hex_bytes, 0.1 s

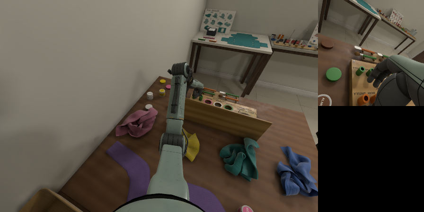R 195 565 663, 0 100 -1, 85 1 52, 56, tips 20 19 149, 31 95 150, 8 94 150, -13 49 80. Base. Head 0 44. Camera 666, 0 70 72, 100 0 0

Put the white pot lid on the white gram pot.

8C470F7FD7F77FF761807800800800800800800800800800800800800800800800800800
